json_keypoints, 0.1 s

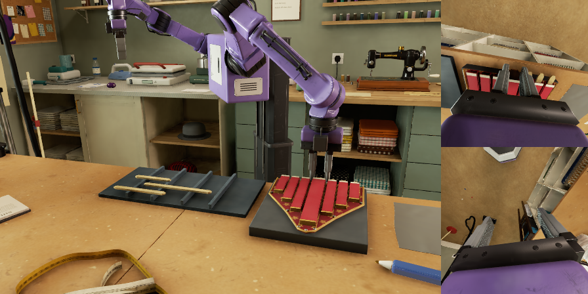R 487 42 314, 0 0 -100, 0 100 0, 94. L 22 695 39, 0 0 -100, -84 55 0, 25. Camera 455 1491 408, -21 -93 -31, -97 23 -3
{"right": {"points": [487.3, 41.5, 434.2, 487.2, -15.4, 314.2, 487.2, 98.6, 314.2]}, "left": {"points": [22.3, 695.3, 159.4, 3.5, 707.4, 39.4, 41.1, 682.8, 39.4]}}

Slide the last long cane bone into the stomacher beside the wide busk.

{"right": {"points": [487.2, 41.0, 434.2, 487.1, -16.0, 314.2, 487.1, 98.0, 314.3]}, "left": {"points": [21.0, 692.9, 171.7, -2.4, 708.2, 51.7, 44.4, 677.6, 51.7]}}
